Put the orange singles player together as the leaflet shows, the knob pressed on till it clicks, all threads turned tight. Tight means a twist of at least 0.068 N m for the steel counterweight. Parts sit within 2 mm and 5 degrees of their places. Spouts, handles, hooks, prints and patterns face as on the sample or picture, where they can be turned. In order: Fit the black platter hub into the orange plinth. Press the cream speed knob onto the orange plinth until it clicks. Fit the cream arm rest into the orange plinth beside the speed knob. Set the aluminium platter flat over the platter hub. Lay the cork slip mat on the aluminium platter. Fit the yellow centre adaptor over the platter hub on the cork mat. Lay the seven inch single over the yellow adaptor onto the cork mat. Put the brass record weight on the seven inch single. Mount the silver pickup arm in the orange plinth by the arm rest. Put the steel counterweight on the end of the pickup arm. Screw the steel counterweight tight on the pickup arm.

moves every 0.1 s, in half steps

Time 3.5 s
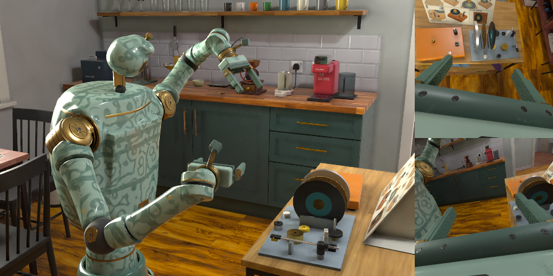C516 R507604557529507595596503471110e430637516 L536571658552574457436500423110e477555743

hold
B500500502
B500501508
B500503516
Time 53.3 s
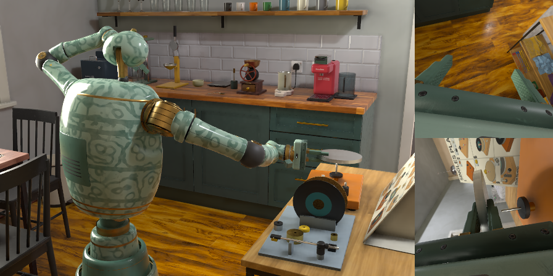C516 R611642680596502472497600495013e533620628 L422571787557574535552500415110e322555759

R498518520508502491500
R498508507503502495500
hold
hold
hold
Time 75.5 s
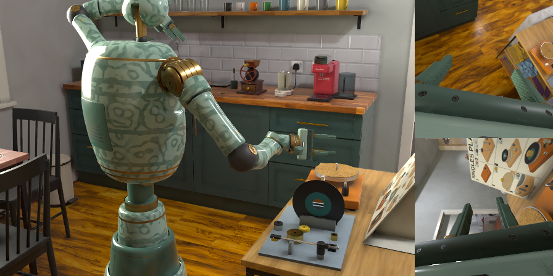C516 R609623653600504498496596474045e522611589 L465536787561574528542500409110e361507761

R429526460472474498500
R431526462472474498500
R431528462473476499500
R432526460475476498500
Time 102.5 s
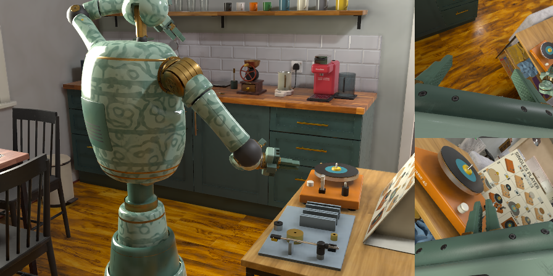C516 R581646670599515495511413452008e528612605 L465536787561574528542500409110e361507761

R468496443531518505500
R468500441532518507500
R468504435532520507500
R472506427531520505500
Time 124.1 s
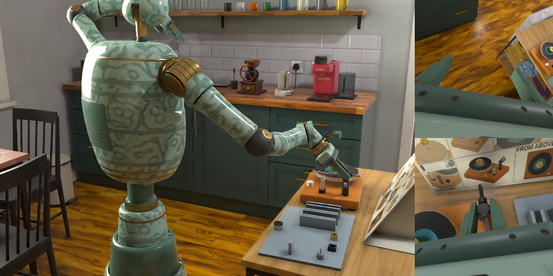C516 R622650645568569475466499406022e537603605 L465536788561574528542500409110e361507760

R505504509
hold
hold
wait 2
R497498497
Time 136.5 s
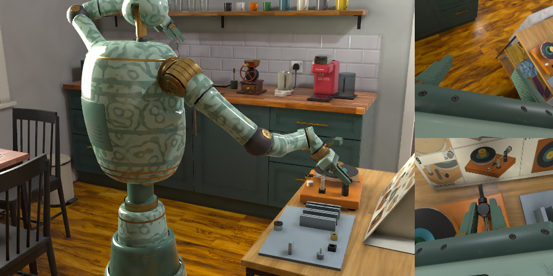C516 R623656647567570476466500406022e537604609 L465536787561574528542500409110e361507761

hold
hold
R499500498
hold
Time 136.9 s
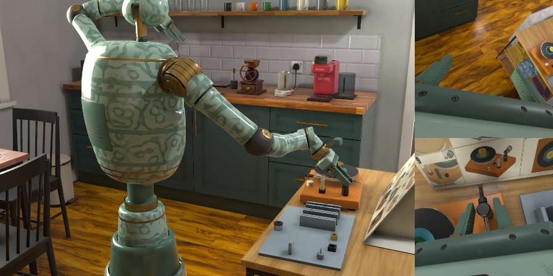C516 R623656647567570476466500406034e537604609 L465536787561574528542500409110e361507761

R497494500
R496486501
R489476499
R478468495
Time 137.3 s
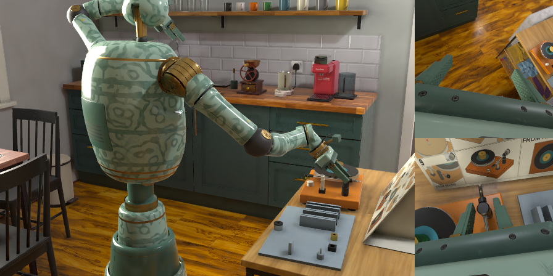C516 R621652647567570476466500406034e536604607 L465536787561574528542500409110e361507761

R463462487
R448464476
R434474462499502498500
R423486453497504497500
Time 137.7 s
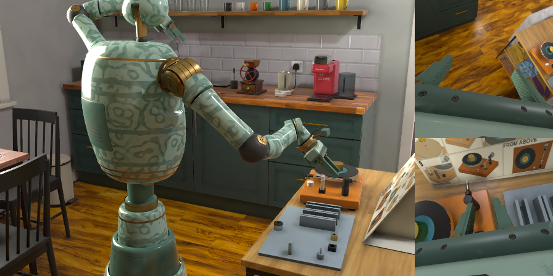C516 R609645641568569475465500406034e532605596 L465536787561574528542500409110e361507761

R416500448496508495500
R412512446494512492500
R409520446492516491500
R412522446492518488506
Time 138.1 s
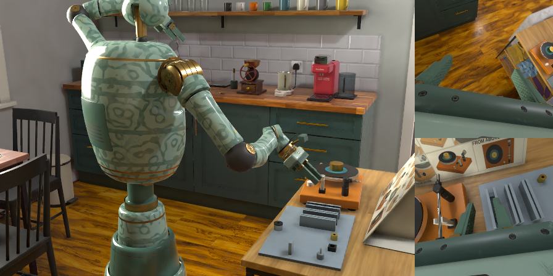C516 R589648629569564466457499410038e521608584 L465536787561574528542500409110e361507761

R409524446492518488500
R409528446492518488500
R412530446491518489500
R412532443492516491500
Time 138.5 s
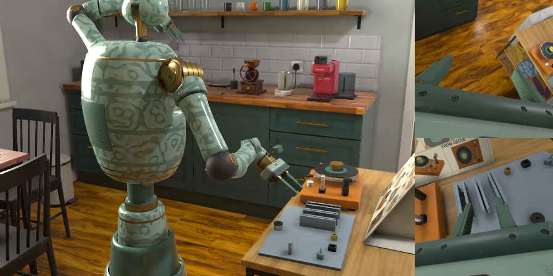C516 R570654617569556454446499416040e507613577 L465536787561574528542500409110e361507761

R417534442494514492500
R420538442494512492500
R432538448495510494500
R446534454497506497500
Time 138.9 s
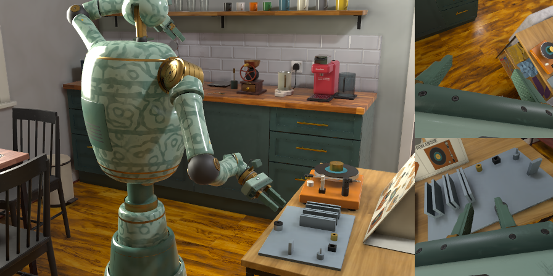C516 R554662605568550447439499421040e493612570 L465536787561574528542500409110e361507761

R463526466499504498500
R479518478
R488510489
hold
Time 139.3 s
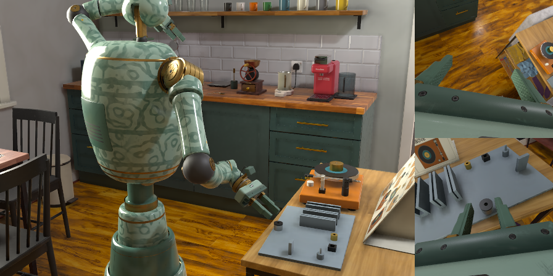C516 R549665601568550446438499421040e490611567 L465536787561574528542500409110e361507761

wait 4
R501500502
hold
hold
hold
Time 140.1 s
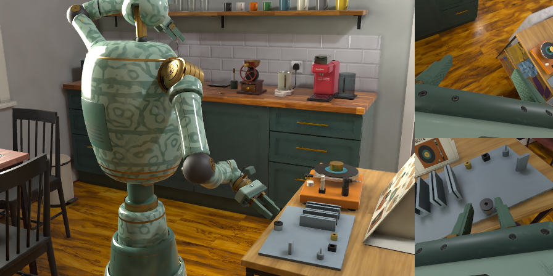C516 R550665601568550446438499421040e490611567 L465536787561574528542500409110e361507761

R503506495
R509512489499502498500
R515520487
R515526484e521494500
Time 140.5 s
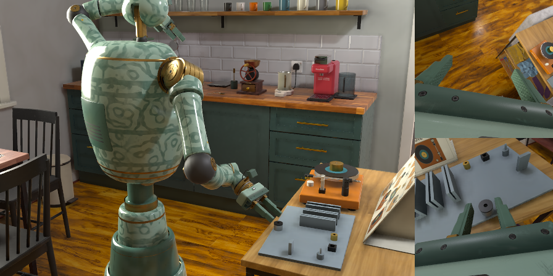C516 R551668599568549445438498422040e491611568 L465536787561574528542500409110e361507761

R512526487502500499500
R509524492
R503518497
R500512500
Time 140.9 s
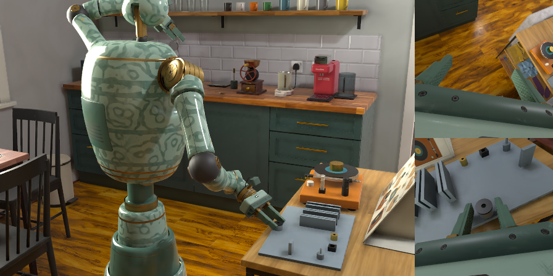C516 R553673598568549445438499422040e494611568 L465536787561574528542500409110e361507761

hold
R500502500
R500500500500500500460
hold
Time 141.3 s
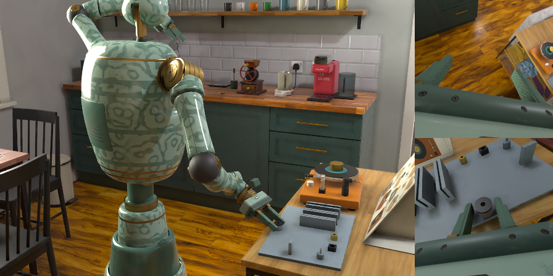C516 R553674598568549445438499422029e494611569 L465536787561574528542500409110e361507761

hold
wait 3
R500494500
R499488498501500502500
R500484497505500506500
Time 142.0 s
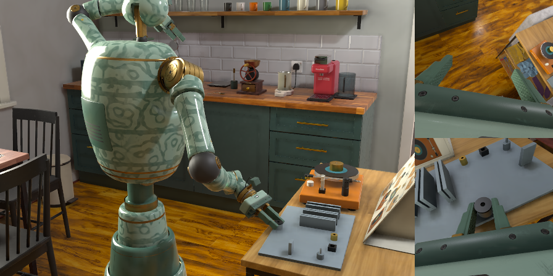C516 R553673598568550446438499422029e494610568 L465536787561574528542500409110e361507761

R503480497509500511500
R505480496513502515500
R503482497518502521500
R502488499522502526500
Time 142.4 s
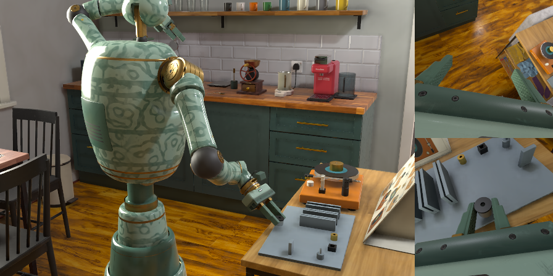C516 R554669597561562451437500422029e497604562 L465536787561574528542500409110e361507761

R502492499523502527500
R500496500523500527500
R498498501525500526500
R497498503525502526500
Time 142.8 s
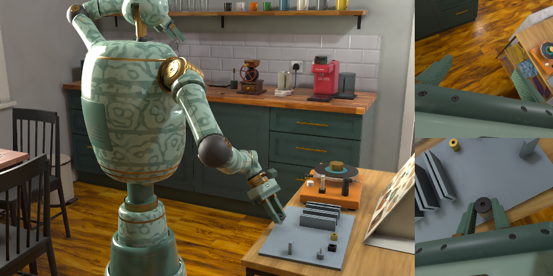C516 R554668597546581464436501423029e502593556 L465536787561574528542500409110e361507761

R497498505523502527500
R495500504525502529500
R494500505525502529500
R494500505523502527500
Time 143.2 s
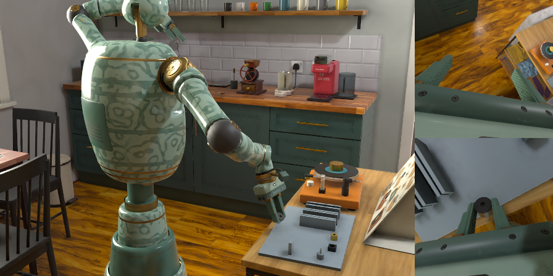C516 R553668598526594480435502424029e508582553 L465536787561574528542500409110e361507761

R494500505523502527500
R494500505525500529500
R494500505525500526500
R495500507525502526500
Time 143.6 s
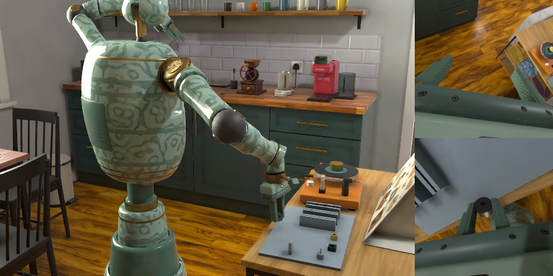C516 R552668599506600498434502425029e511576551 L465536787561574528542500409110e361507761

R495500504523502527500
R497502503523502527500e507504505
R497504503523502527500
R498506501523502527500
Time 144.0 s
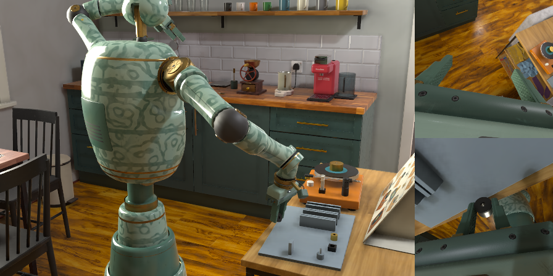C516 R551669599485598516432501427029e513576552 L465536787561574528542500409110e361507761

R503508497525502526500
R506510495522502523500
R506512495518502521500
R505510496513500515500
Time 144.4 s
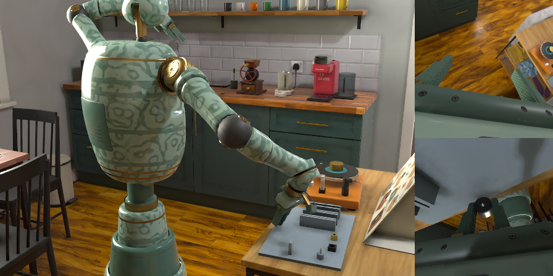C516 R552671599468589532431501428029e515582556 L465536787561574528542500409110e361507761

R503508497506500508500
R500504500503500503500
R500500500
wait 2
R499500498
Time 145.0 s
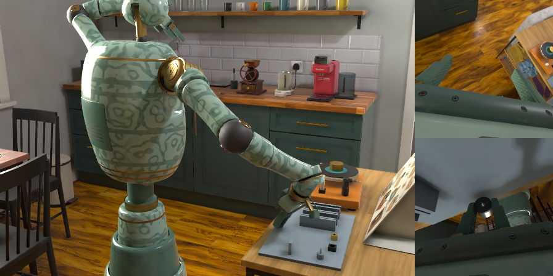C516 R552672599464587535431501428029e516585558 L465536787561574528542500409110e361507761

R499504498
R500508500
R500510500
R500508500
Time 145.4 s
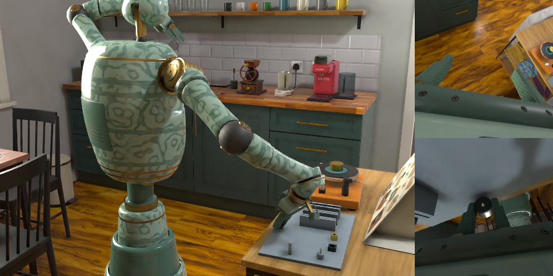C516 R552674599464587535431501428029e516586558 L465536787561574528542500409110e361507761

R500508500
R500510500
R500500500
hold
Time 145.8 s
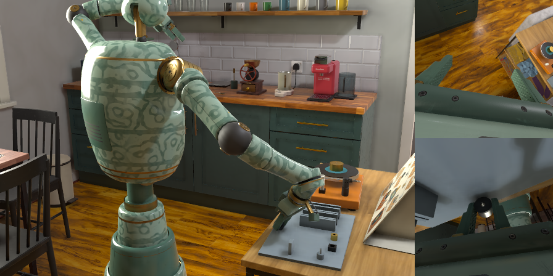C516 R552675599465587535431501428029e516587559 L465536788561574528542500409110e361507761

hold
hold
hold
hold
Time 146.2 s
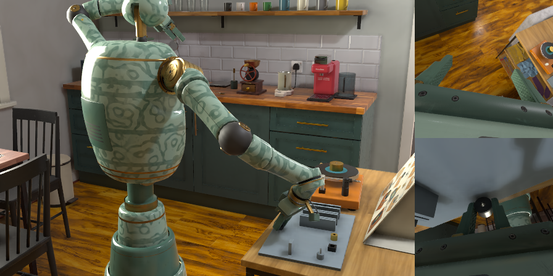C516 R552675599465587535431501428029e516587559 L465536787561574528542500409110e361507761

R500500500501500502513
hold
hold
hold
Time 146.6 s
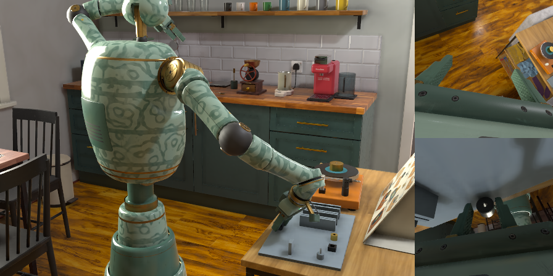C516 R552675599464586536431501428042e516587559 L465536787561574528542500409110e361507761

R499498498496500495500
R499500498488500489500
R500502500483500483500
R500504500479500478500
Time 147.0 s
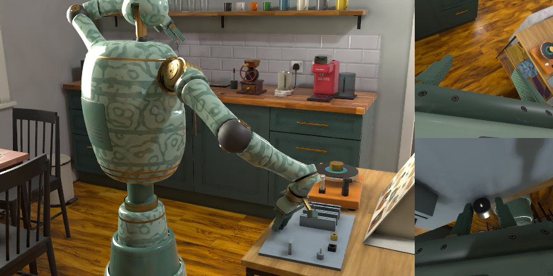C516 R552675598471591529431501428042e515584557 L465536787561574528542500409110e361507761

R500504500476500475500
R502502499475500474500
R502500499475500474500
R500500500475500474500
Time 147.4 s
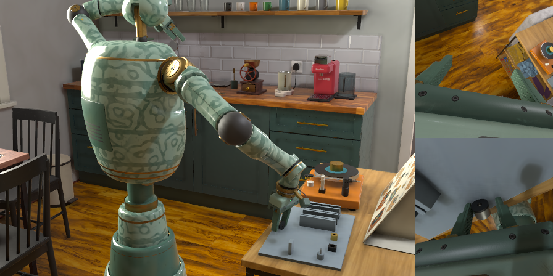C516 R553676598489599511431500428042e515578554 L465536787561574528542500409110e361507761

R500500500476500475500
R502500499476500475500
R502500496475500474500
R502498496475500474500
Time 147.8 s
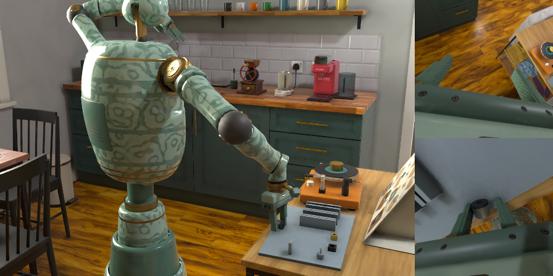C516 R553676598508599492431500427042e515578554 L465536787561574528542500409110e361507761

R503498497475500474500
R503498497475500474500
R502496499475500474500
R502496499479502478500
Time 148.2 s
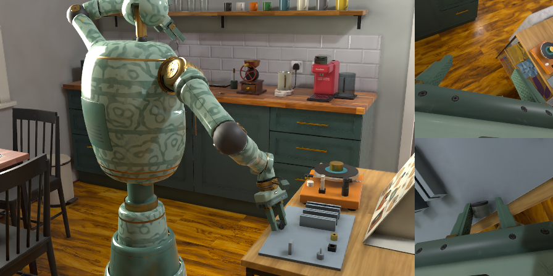C516 R554675598528592474431500427042e511587556 L465536787561574528542500409110e361507761

R500496500483502483500
hold
hold
hold
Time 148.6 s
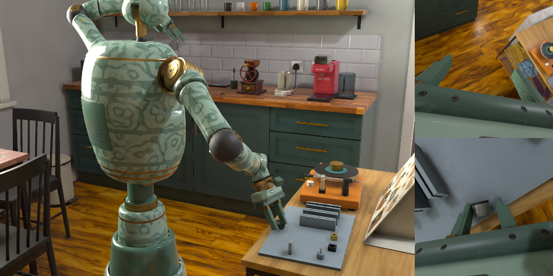C516 R554674598534588467431500428042e509591558 L465536787561574528542500409110e361507761

R499500498500500500460
R499500498500500500460
R500500500500500500463
hold
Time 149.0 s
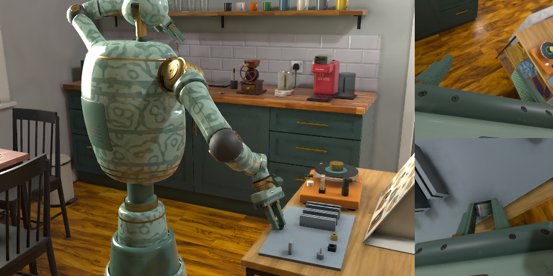C516 R554675598534588467431500428028e509591558 L465536787561574528542500409110e361507761

hold
hold
R500494500
R503486503502498499500
R510474512503496497500
